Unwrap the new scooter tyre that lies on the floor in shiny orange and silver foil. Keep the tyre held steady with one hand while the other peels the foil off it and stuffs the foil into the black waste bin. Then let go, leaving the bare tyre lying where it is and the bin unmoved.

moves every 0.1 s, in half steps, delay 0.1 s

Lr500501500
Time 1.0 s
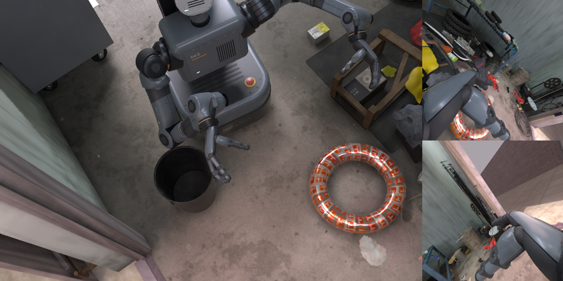C567 R470838371581528449448494415096t517487622i529606624m506607625r482607621e403907425 L577878459454524415412475540096t517513622i529394624m506393625r482393621e526893575

R507508504500498502500t500506502i499494501m500494500r501494500 L499506498502500499500t500496501i500504501m500505500r500505500
R517520508496494507500t500511502i499489501m500488500r501488500 L496516493505502497500
R532536514491490512500t500512501i499488501m500488500r501488500 L495526488505504497500i500504501m500505500r500505500
R546552522488484516500t500512500i499488500m500488500r501489500 L494530484507506496500t500494502i500503501m500501500
R557564527487480519500t500510500i499489500m500488500r501488500 L493538480510506494500t500488502i500506501m500502500
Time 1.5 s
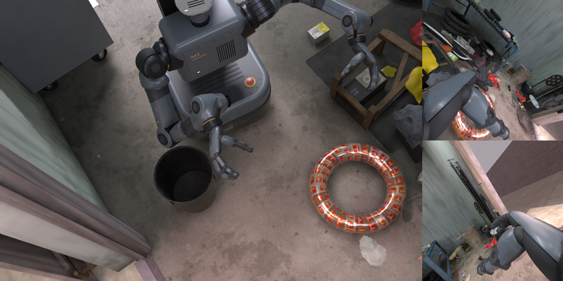C567 R475844373582531452454487412078t517499624i528594625m506595625r483595621e401908427 L577882457453527416412475541093t517509623i529399625m506398625r483399621e527893574

R561570529486478523500t500501500i500499500m500499500r501494500e464512514 L489544477512508495500t500498500i500502500r500501500
R564572532486478523500t500514500i499493500m500495500r500495500e465508508 L488550474512508495500
R564572532484478523500t500503500i500497500m500497500e471504507 L488554472515508491500
R565574530484476523500t500502500e476502504 L488556472515508491500t500503500
R561574529486476523500t500510499i500494500m500495500e481500501 L486558472515510491500i500499500
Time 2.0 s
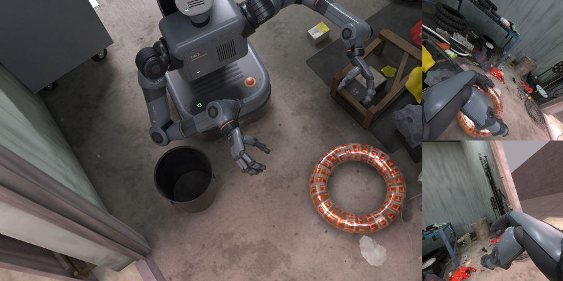C567 R492863382583543463476467409057t517511624i527583625m506585625r484585621e392912431 L573895450449540424414475545088t517505623i528401625m506400625r483400621e531892572

R559578529486478523500t500499500i500501500m500499500e486498499 L486558472515510491500
R555578526484478523500 L486558472515508491500
R552580523484476523500i500503500 L487558470514508493500
R548582522485478525500 L487558470514510493500
R546584522485478525500e495492488 L486556472515510491500
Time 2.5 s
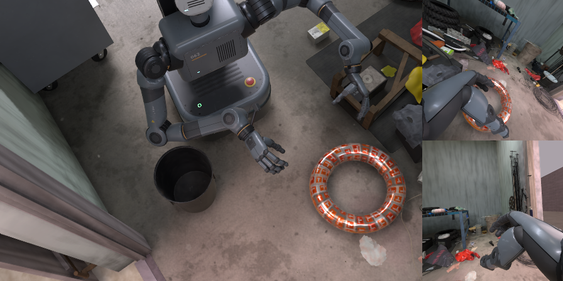C567 R507884389578556473504452412058t517510624i527584625m506584625r484584621e389911431 L570912443446553435417475549090t517507624i528400625m506400625r483400621e537891567

R542584521484478523500e495490486 L486556472515508491500
R539588518484478523500e499490487 L487558470515508491500
R537590517486476523500e502492490 L487558470515508491500
R533592516486476523500e506492491 L486558472515510491500
R530594514486478523500e509492490 L484558471515510491500
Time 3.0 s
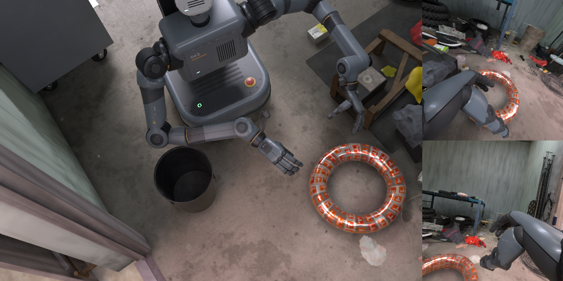C567 R518908395569569479533444424058t517509624i527584625m506584625r484584621e389909428 L566928436445565447419475553090t517506624i528400625m506400625r483400621e543891559

R526596513486478523500e513494491 L485558469515508491500
R524596512484478523500e515494491 L487558470515508491500
R520598511484478523500 L487556470515510491500
R520600509486478523500 L487558470515510491500
R522600510485478525500 L486554472514508493500
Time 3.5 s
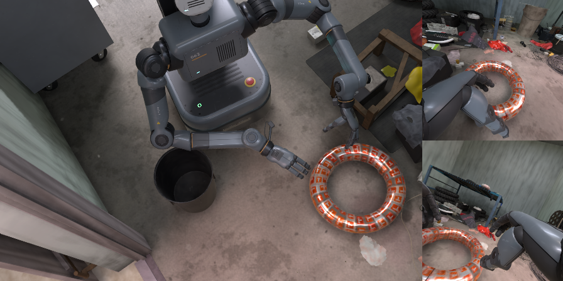C567 R524935398557580480559444442058t517509624i527584625m506584625r484584621e392908426 L562944428446576462422474557090t517506624i528400625m506400625r483400621e548894548

R522600510484478525500e538496497 L488550474512506493500e502520459
R520592511485478521500e539496499 L489544479510506492500
R518586511487480519500e542500506 L490540481510506494500
R515572508491484518500e537502509 L492532484507506496500
R509562506494490515500e529504509 L493528486507504496500
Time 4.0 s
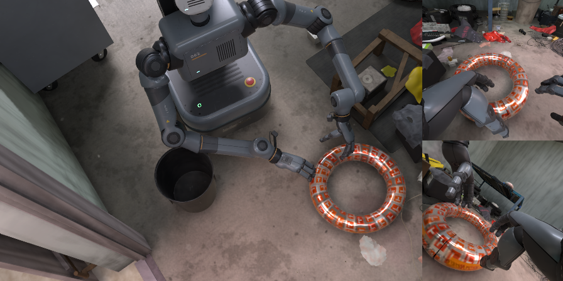C567 R531960400543588478580452464058t517509624i527584625m506584625r484584621e405908427 L559957422449582474425472560090t517506624i528400625m506400625r483400621e549898536

R500502500502500499500e498500500 L500502500500500500500
hold
R498496500502502499500
hold
hold
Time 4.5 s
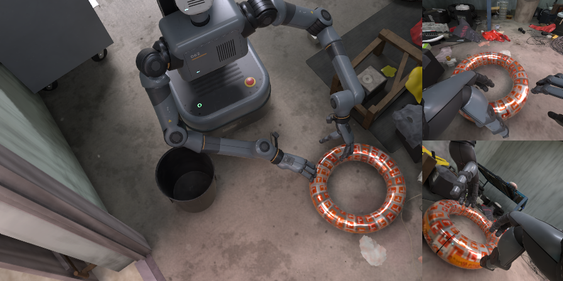C567 R531960400543588478580452464058t517509624i527584625m506584625r484584621e405908427 L559957422449582474425472560090t517506624i528400625m506400625r483400621e549899536

R500502500500500500500
R501494502
R503490505
R503488505
R503490503
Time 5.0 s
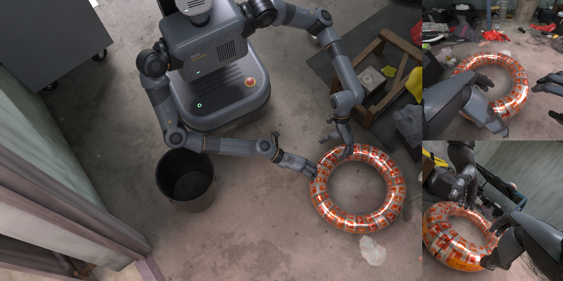C567 R531958400543588478580452464058t517509624i527584625m506584625r484584621e405907426 L559957422449582474425472560090t517506624i528400625m506400625r483400621e549899536

hold
hold
hold
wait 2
R500502500
R501504502501498502500
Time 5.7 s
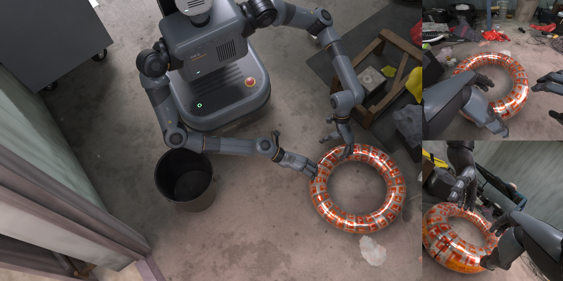C567 R532957401543588478580452464058t517509624i527584625m506584625r484584621e405906425 L559957422449582474425472560090t517506624i528400625m506400625r483400621e549899537

R501506502503494505500e503496495
R501508502505492505500
R501510504504492507500e505496497
R503512505504490507500e507494498
R504512507506488508500e510492494
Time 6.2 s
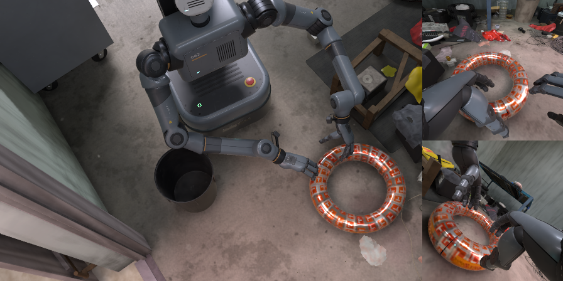C567 R532959402540590483584457467058t517509624i527584625m506584625r484584621e406905424 L559957422449582474425472560090t517506624i528400625m506400625r483400621e549899536

R504514507508486508500e510490492
R505512512509484506500e510490492
R505512512507484504500e511488490
R505508512507482504500e513486489
R507508512508482502500e513484489
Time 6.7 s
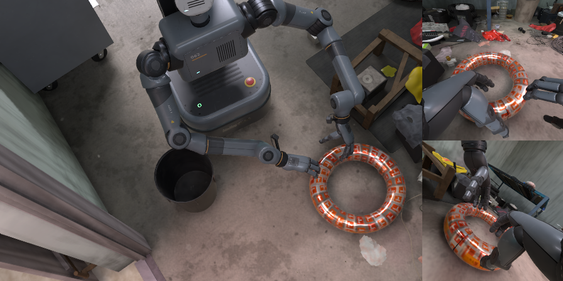C567 R533963405536593495590464477058t517509624i527584625m506584625r484584621e409903422 L559957422449582474425472560090t517506624i528400625m506400625r483400621e549899536

R509504513509482498500e515484489
R509504513509482496500e515484489
R510500511508482494500e515482489
R510498509506486493500e515482489
R513496507504488491500e517480490
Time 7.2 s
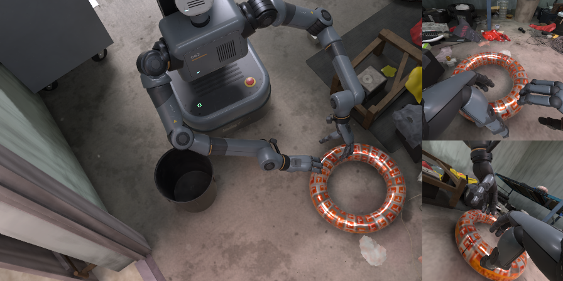C567 R536964408539592508592462490058t517509624i527584625m506584625r484584621e412898420 L559957422449582474425472560090t517506624i528400625m506400625r483400621e549899536

R514494503505490489500e517480490
R513492499503494486500
R513492497501498486500
R510494492499500487500e515480491
R511492488497504489500e515480491
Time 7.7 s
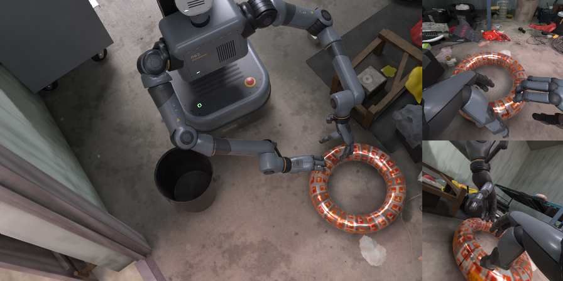C567 R540962409548587512587452494058t517509624i527584625m506584625r484584621e417893417 L559957422449582474425472560090t517506624i528400625m506400625r483400621e549899536

R510492486495508488500e514480493
R510494486494510490500e514480493
R507498481493510494500
R505498481495512497500
R503498480492514498500e514480495
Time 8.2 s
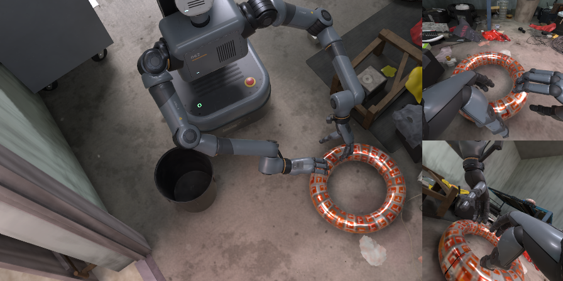C567 R543960404556582504582444490058t517509624i527584625m506584625r484584621e420888415 L559957422449582474425472560090t517506624i528400625m506400625r483400621e549899537

R501500480492514500500e507484498
R498502483494514500500e509484496
R496502483493512502500e507482496
R496502484493512504500e509484496
R496504484495512505500e509486498
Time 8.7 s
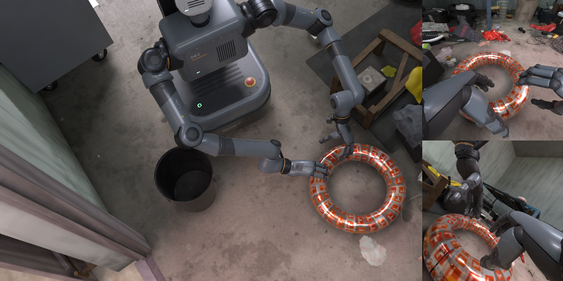C567 R542961399556582491581443484058t517509624i527584625m506584625r484584621e423884414 L559957422449582474425472560090t517506624i528400625m506400625r483400621e549899536

R495504488495510505500e507488498
R494502490495508505500e505490497
R496502493497506505500e504492499
R497502495
R499500498500502502500
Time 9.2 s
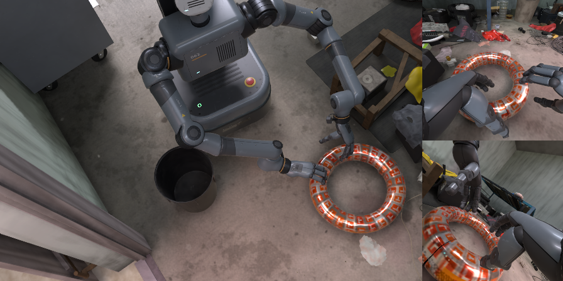C567 R541962396551584484582446480058t517509624i527584625m506584625r484584621e425881413 L559957422449582474425472560090t517506624i528400625m506400625r483400621e549899536

hold
hold
hold
R499510504498502500500 L500514498502500500500
R498524508498506500500 L501530496
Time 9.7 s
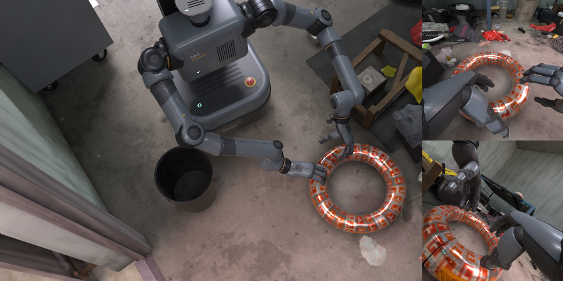C567 R541962396551584482582446479058t517509624i527584625m506584625r484584621e425881414 L559958422449582475425472560090t517506624i528400625m506400625r483400621e549899536

R497538512498510500500 L500548492502500499500
R497544514496512499500 L500560490
R498552516496514501500 L499568487502500499500
R501556515496514501500 L500572490t500498500i500502500m500503500r500503500e481528470
R508552510 L500570492t500492500i499508500m500508500r501508500e478528472
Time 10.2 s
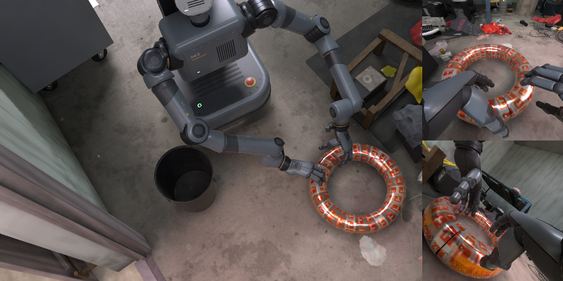C567 R540975399548584475579446472058t517509624i527584625m506584625r484584621e429890421 L559974419449583476425471559089t517506624i528401625m506400625r483401621e546904529

R514544503498504500500 L499566496t500489500i499511500m500512500r501512500e481524477
R516530500 L500550498500500498500t500490499i499510499m500512500r501512500e486516482
R513522499 L500536502t500491500i499510500m500512500r501513500
R506512500 L499522504t500490500i499510500m500506500r500500501
Lt500496500i499505500m500505500
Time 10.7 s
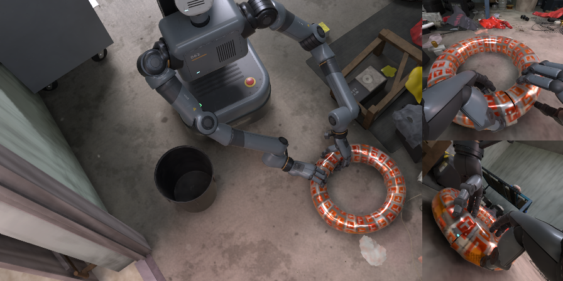C567 R543982399548583473579445471058t517509624i527584625m506584625r484584621e435896431 L559985418450583476425472560061t517494624i527416625m506417625r484411621e543908525

R500502500 Lt499500500i500501500m500501500r500501500
Rt500501499 Lt500483499i499508499m500506499r500501500
Lt501465494i499517497m500511498r500504500
Lt503451488i498524495m500515497r500507500
Lt503451487i498521495m500516497r500507500
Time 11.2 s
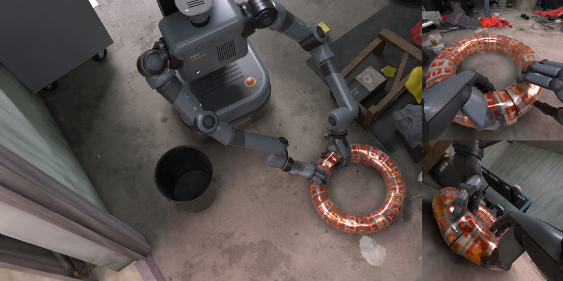C567 R543983399548583473578445471058t517510623i527584625m506584625r484584621e435897433 L559986418450583477425472560055t517493624i526425624m506418624r483409621e542908525

R500500500 Lm500517496
Li498522494m500518496
Lt504457489i498520495m500518497r500506500
R500502500 L499510506t503464493i499517497m500515498r500504500
Lt503471496i499513498m500513498
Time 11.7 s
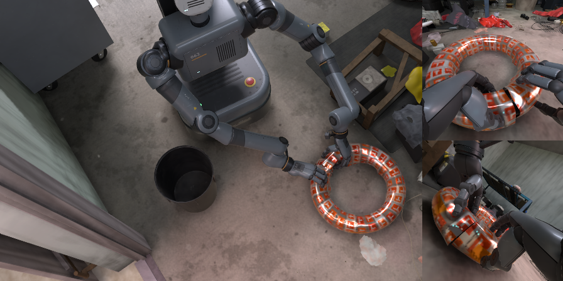C567 R543982399548583473578445471057t517510623i527584625m506584625r484584621e435897433 L559985418449583477426471560051t516491623i526426624m506420625r484410621e543908525

Lt502479498i499509499m500511498r500502500
Lt501484499i500506499m500510498
Lt501485499m500509498
Lt501487500i500504500m500508499r500501500
Lt501488500i500503500
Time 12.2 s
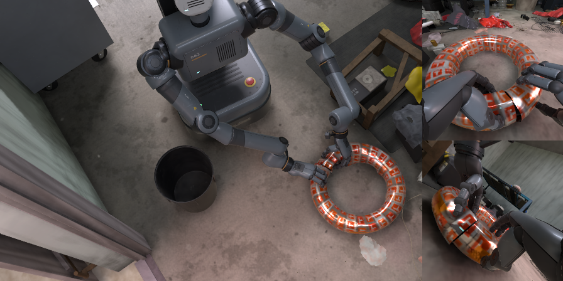C567 R543983399548583473578445471058t517510623i527584625m506584625r484584621e435897433 L559985418449583477425471560051t516491623i526427625m506421625r484411621e543908525

Rt500500501 L497512505t501486500
Lt501484499i500504499
Lt501483499i500505499m500509499
Lt501482499
Lt501481498i500506499m500509498r500502500
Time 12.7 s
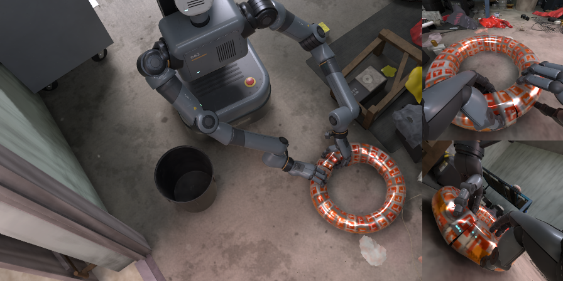C567 R543983399548583473578445471058t517509624i527584625m506584625r484584621e435897433 L559985418449583476425472560051t516491624i526427625m506421626r484411621e543908525

Rt500502500i500497500m500497500r500497500
R502504499t500504500i500496500m500495500r500495500e501508513
R504508499i500496500m500495500e503512519 Lt501482499
Rt500499500i500495500m500495500r500495500e501510513 Lt501483499i500505499
Ri500495500m500495500r500495500 L495512505
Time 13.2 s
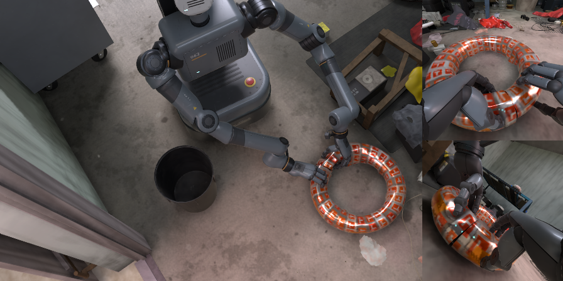C567 R544983399548583473578445471056t516508624i527580625m506581625r484581621e435898434 L559985418450583476425472560051t516491623i526427625m506421625r484411621e542908525

R498506501i500495500m500495500r500495500 Lt501484499
R496504501t501500500i499494500m500495500r500495500e490508500 L495512505502500500500
R495504503i499494500m500494500r500494500e486510499 Lt501483499
R495504503i499493500e488506497 L497512505
R495504503i499492499m500494499r501494499e491502494
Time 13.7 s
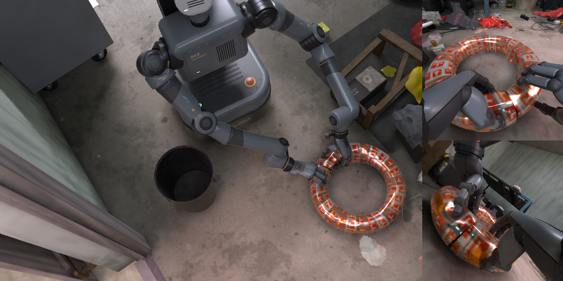C567 R544982399548583473578445471056t516505624i526576626m506579625r485576622e434899434 L559985418449583477426471560050t517491623i526427625m506421625r484411621e542908525

R496504501i499494499m500499499r501494499e493502494
R496504501t501506500m500497499r501494500e493500494
R494504500t501511500i499492498m500496499e493500494
R494502500t501514500i499490498m500495499e491502494
R496502501t501514500r500496499e491504496
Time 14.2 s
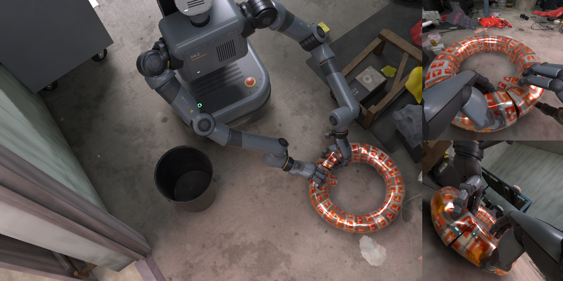C567 R543982399548583473578445471052t516506624i526574625m506577625r485571622e432900433 L559985418449583477426471561050t517491623i526427625m506422625r484411621e543908525

R496502501i499490498m500495499r500496499e490506498
R496502501t501513499e490504498 Lt501483499
R496502501m500495499e493502496
R496502501i499490498m500495499r500497500e495500497
R496502501t501507500i499491499e495500495
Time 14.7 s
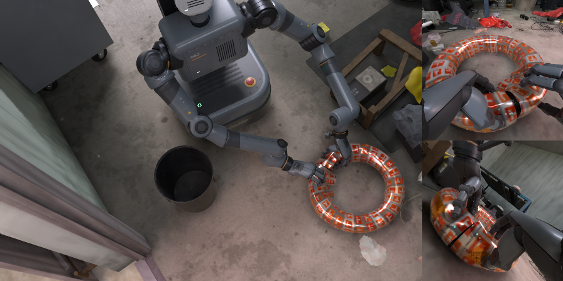C567 R542981399548583473578445471047t517510624i526573625m506575624r486568621e430900432 L559985418449583477426471561051t517491624i526427624m506421625r484411621e543908525

R496502501m500496500r500497500e495500495 Lt501481498i500505499
R496502501t500506500i499492499r500497500e495500495 Li500506499
Rt500507500i499491499m500497500r500497500 L497512505
R498502500i499491499m500497500r500497500
R496502499t501507500i499491499m500497500 Lt501482499i500505499
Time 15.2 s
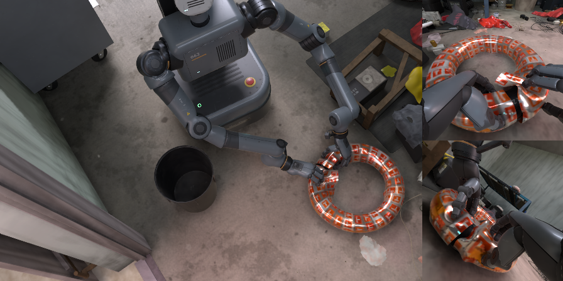C567 R542980400548583473578445471040t517513624i526570625m506570624r486564621e429900430 L559985418449583477426472561051t517492623i526427624m506421625r484411621e543908525

Rt501508499i499491498r500497500
R498504500t501508499i499491498m500497500r500497500
Rt500508499i499491498r500497500 Lt501483499
hold
Ri499491498m500498499r500498500
Rt501508499
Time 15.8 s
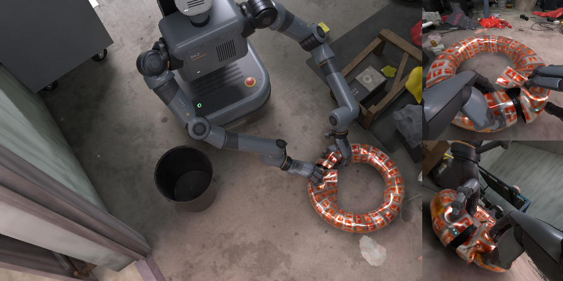C567 R542980399549583473578445471034t516515623i525567625m506566624r486560621e428900429 L559985418449583477426472561051t517492623i526427624m506421625r484411621e542908525

R500504502m500498500
R498504501
R498502501r500498499
R498502501t501507500i499492499m500499500
R498502501i499492499m500498500r500498500
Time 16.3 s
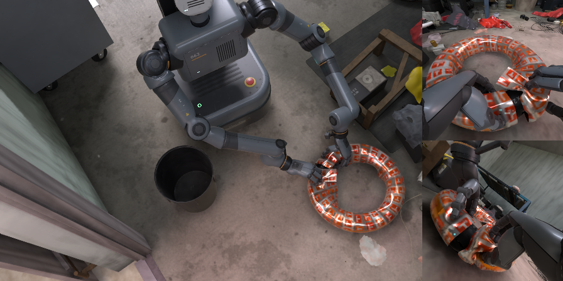C567 R541979399548583473578445471029t517518623i525564625m506564624r486559621e427900429 L559985418449583477426472561051t517492623i526427624m506421625r484411621e542908525

R498500501t500506500r500498500
Rt500506499i499492498m500497499r500497500
R498502500t500506499i499493499m500497500r500496500
R496500501m500497500
Rt500504500i499494499r500497499
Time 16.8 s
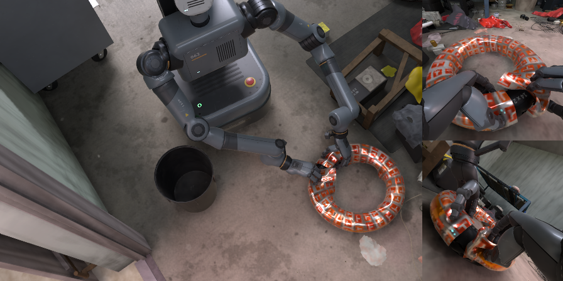C567 R541978400548583473578445471018t517525623i524558625m506561624r487556621e427899428 L559985418449583477426472561051t517492623i526427624m506422625r484411621e543908525

R498500501t500505500i499494499m500497500r500496499
Rm500497500r500496499
Rt500505499i500494499m500497500r500496500
R498502500t501507498i499493498m500497499r500495500 Lt500482499
Rm500497500
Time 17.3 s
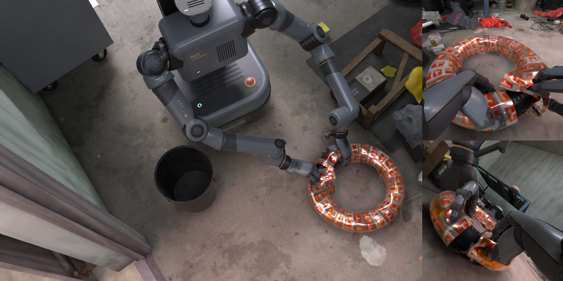C567 R540978400548583473578445471010t517528623i524554625m506556624r487553622e426899427 L559985418449583477426472560051t517492623i526428624m506422625r484411621e542908525

Rt500506499r500495499
R500504502t500506499i500495498m500498500
Rt500504500i500496499r500496498
Rt500504500i500495499
Rt501505499m500499500
R498504501i500495499m500498500
